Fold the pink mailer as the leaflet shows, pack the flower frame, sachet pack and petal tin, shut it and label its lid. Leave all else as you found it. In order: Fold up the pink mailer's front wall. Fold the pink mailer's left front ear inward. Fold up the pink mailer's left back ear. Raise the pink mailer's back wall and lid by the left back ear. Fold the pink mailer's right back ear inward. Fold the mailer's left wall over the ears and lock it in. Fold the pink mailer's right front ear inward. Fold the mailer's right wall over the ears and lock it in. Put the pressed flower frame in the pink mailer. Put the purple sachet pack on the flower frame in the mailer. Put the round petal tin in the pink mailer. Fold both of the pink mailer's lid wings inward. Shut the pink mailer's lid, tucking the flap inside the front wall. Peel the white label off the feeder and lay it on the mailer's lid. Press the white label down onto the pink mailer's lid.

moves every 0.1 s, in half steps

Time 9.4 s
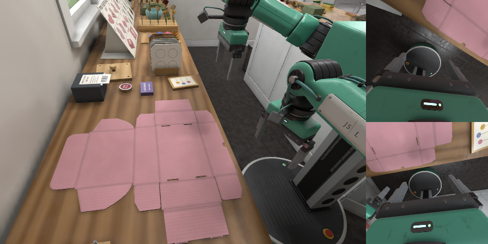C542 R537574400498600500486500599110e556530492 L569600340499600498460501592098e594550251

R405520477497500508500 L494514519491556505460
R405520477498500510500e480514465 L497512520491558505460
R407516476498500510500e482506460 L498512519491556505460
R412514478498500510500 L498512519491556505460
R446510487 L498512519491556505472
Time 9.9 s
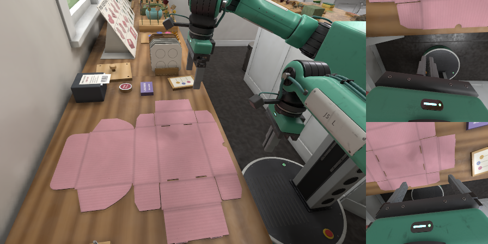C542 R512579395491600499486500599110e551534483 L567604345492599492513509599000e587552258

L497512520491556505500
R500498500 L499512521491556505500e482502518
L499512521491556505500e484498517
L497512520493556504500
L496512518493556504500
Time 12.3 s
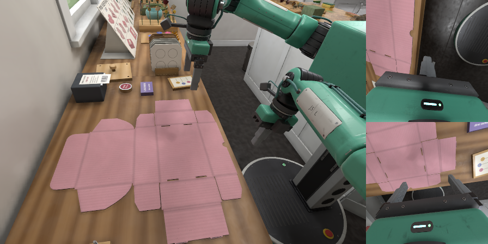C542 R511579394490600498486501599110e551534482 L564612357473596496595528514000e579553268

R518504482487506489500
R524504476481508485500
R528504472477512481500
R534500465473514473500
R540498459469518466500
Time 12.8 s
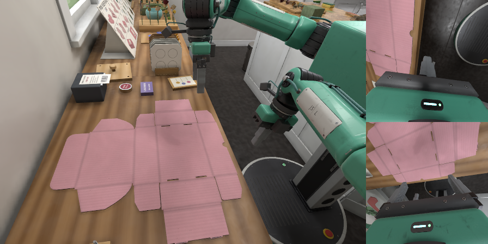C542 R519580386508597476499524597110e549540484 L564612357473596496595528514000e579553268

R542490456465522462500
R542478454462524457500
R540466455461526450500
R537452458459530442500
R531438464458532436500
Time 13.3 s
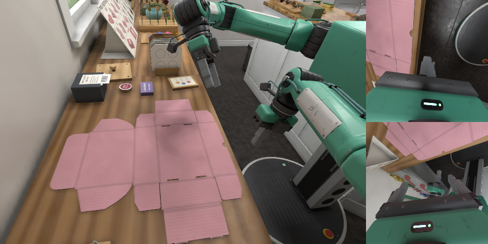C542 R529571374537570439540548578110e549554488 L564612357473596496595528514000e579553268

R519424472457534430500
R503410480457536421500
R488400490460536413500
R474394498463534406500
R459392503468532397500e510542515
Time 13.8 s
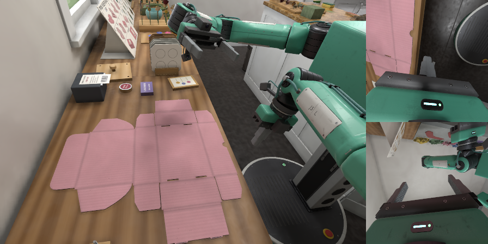C542 R527549370543513411587522545110e552570494 L564612358473596496595528514000e579553268

R445394502473528386500e508528512
R434406494480524378500e505518506
R430426482487520374500e498500496
R431452470492514376500e495490491
R435476461496512378500e491476487
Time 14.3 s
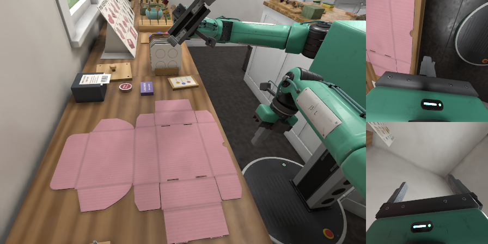C542 R507526367501465406558424529110e553571496 L564612358473596496595528514000e579553268

R441502456500510377500
R445528459501512376500
R452548464501516380500
R458572470502520382500
R463590481504524385500e493462481 L503500501
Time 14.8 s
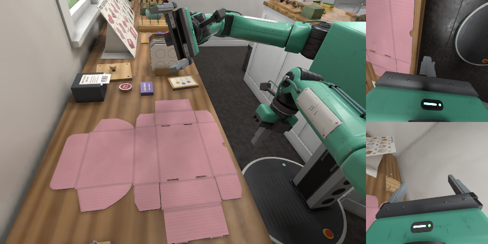C542 R493539357458490410458414529110e550563492 L564612358473596496595528514000e579553268

R469602491504530390500e494458483
R474610502505538396500e492464475
R479614511507542404500e490472471
R483614520511546411500e489480470
R490606525513550419500e487480462
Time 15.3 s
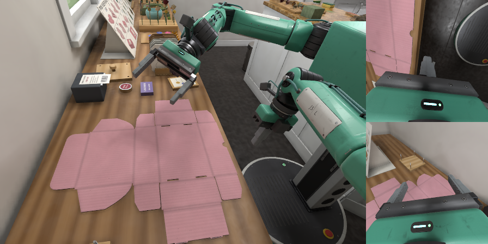C542 R486570360441543432420475554110e548555486 L564613358473596496595528514000e579553268

R499602530514550427500e487490462
R503592532514550435500e486496460
R510582533515548441500e486496455
R516572530518544448500
R522560529519540454500
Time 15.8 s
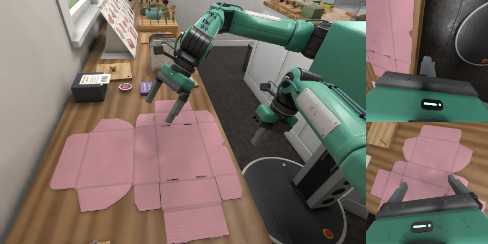C542 R487593368454581465447506585110e545553476 L564613358473596496595528514000e579553268

R525548527517538460500
R529540526517534464500
R529532521518530468500
R527524518516526474500
R526518516514520479500
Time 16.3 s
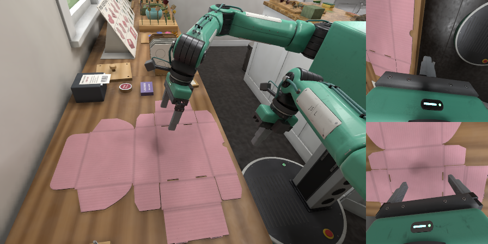C542 R495603374474596489476504597110e543553468 L564613357473596496595528514000e579553268

R521514514511516483500
R516508510509514486500
R514504506506510490500e497510486
R509502504
R505500502502502499500
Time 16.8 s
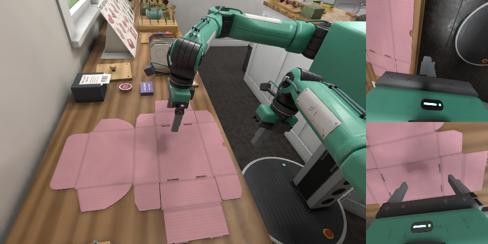C542 R498605376483598497485500599110e542554464 L565613357473596496595528514000e579553268

hold
hold
R501498502
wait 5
R503520501500500500465
R503540501
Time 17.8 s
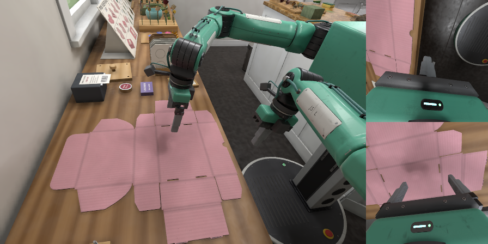C542 R498607376483598498486500599107e542555464 L565613358473596496595528514000e579553268

R501550502
R503548501
R503548501
R502548499
R503550501
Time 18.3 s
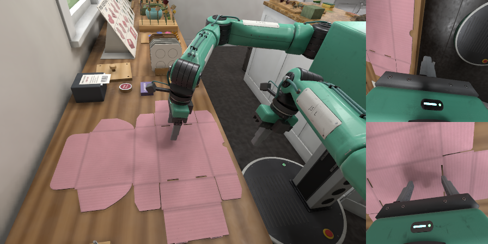C542 R498621376483598498485500599075e542563464 L565613358473596496595528514000e579553268

R503546501e499524494
R503526501e499512494
R505524502e500508500
R518524509
R536524517
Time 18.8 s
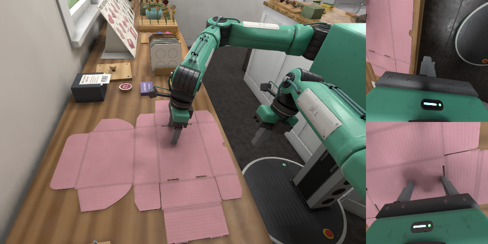C542 R499624376481598497486500599075e542563465 L565613357473596496595528514000e579554268

R547524525
R550524528
R548524532
R542524533
R529524526
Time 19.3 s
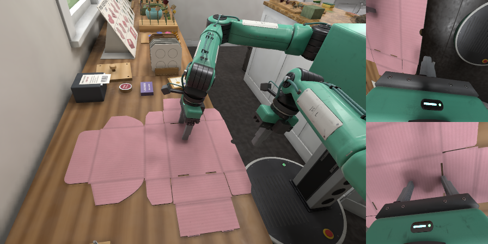C542 R508624382481598497485500599074e544564474 L565613357473596496595528514000e579554268

hold
hold
hold
L495544491497502515500
L491588482495502530500
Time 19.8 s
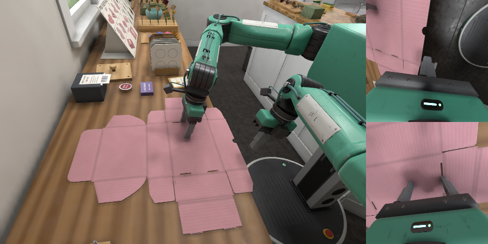C542 R510624383481598497485500599075e544564475 L564616357468595495594532513000e579556267

L491594487496502531500
L488576495497500529500
L474542498498500517500
L462508497
L470486498
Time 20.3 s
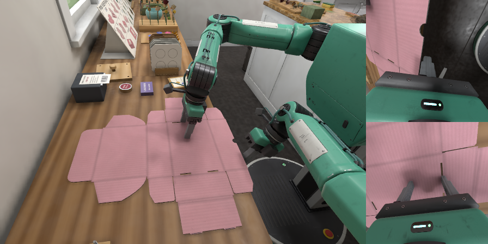C542 R510624383481598497485500599075e544564475 L557632354451587493586550512000e578566268

L486478498e504480494
L493468499e504474495
L490458498e505474497
L484450499e505468497
L479444499499500503500
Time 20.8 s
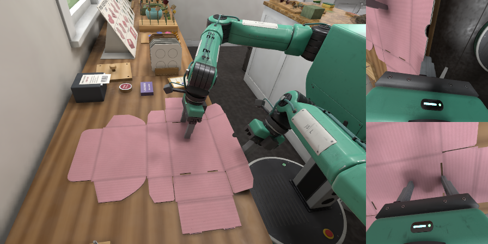C542 R510624383481598497485500599075e544564475 L554622353451587493586550512000e579559266

L470446498498500514500
L462454497498500521500
L450460494498500519500
L440468493499500512500
L435482491500500496500
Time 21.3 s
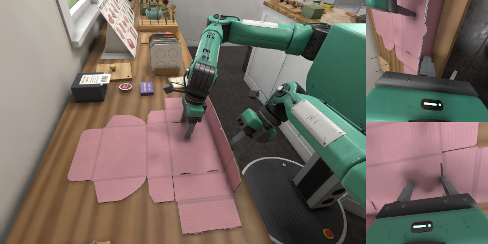C542 R510624383481598497485500599075e544564475 L541612352441580492580559511000e581554265

L435496491502500481500
L436514493504500469500e497498504
L444526493506500463500
L466520495505500475500
hold
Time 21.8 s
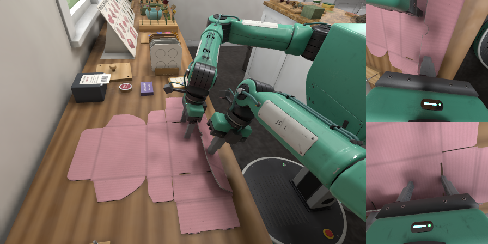C542 R510624383481598497486500599075e544564475 L529615350463593495592537512000e580554266

hold
hold
hold
hold
hold
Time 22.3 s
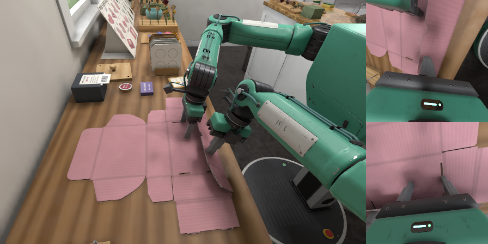C542 R510624383481598497486500599075e544564475 L528615350463593496592537512000e580554266

L520492487497498513500
L546482472496498527500
R507524505 L565486460494500528500
L568498454496500522500
L565512442498498514500
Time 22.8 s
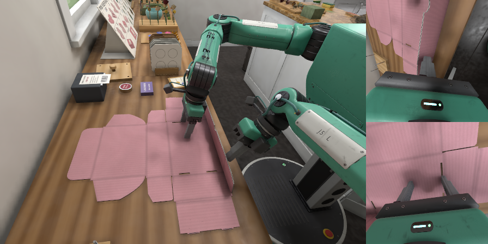C542 R510624383481598497486500599075e544564475 L542613340445583493582556511000e588554256

L557522437502498508500
L536520448521490502500e582524431
L515510463543480500500
L507504470553476502500
L501502472553474502500
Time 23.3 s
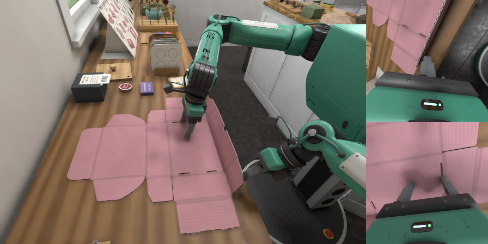C542 R510624383481598497486500599075e544564475 L548617328442581510576550541000e612562238

L479492481546466499500
L456482493539458493500
L446478510534454492500e471498513
L447478520534454492500
L453480531533454490500
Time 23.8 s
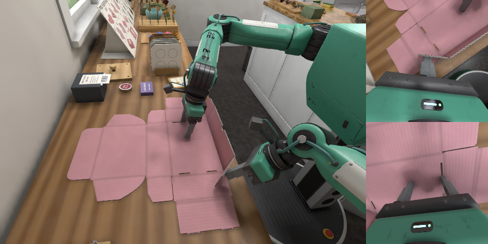C542 R510624383481598497486500599075e544564475 L538612328441580516556526578000e613564237

L460486541534454487500
L470488551534454483500
L482492557532454479500
L495500561529456478500e441506544
L509506561529458478500e452510538
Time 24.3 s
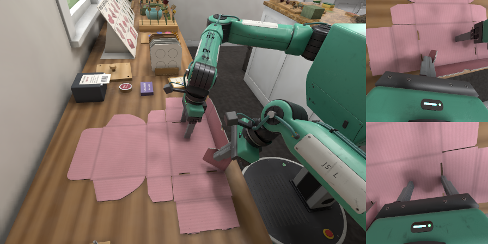C542 R510624383481598497486500599075e544564475 L531611343450585517514489598000e597567248

L528514562524464476500e457516538
L537518555516476478500e464514534
L508502507504490491500
L471486452495500498500
L462484421494494483500
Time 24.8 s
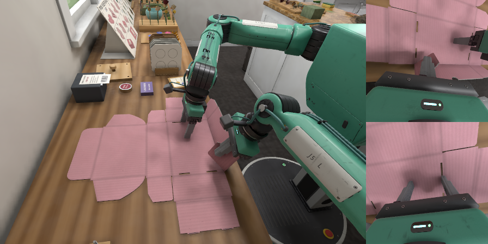C542 R510624383481598497486500599075e544564475 L532611343459590516497481598000e593568252

L465492415495482464500
L449504414490486463500
L425514415486498469535e475490522
L411518418487502475500e465490532
L405516421489502479500e458496540
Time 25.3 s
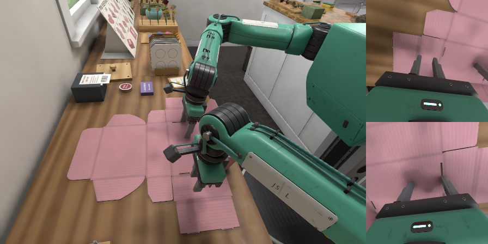C542 R510624383481598497486500599075e544563475 L516613322485599506486492599030e590564254

L402516422488500481500e450500551
L404518428489500483500e445500560
L425532442492500488500e455506552
L452548459495500494500
L476550479496500497500
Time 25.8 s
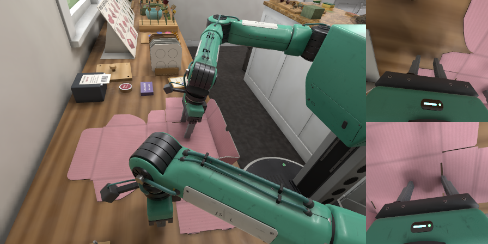C542 R510624383481598497486500599075e544564475 L494623304501600499486501599035e579566267

L491540496
L501524502
hold
hold
L496508509497502499500
L489504519497504499500
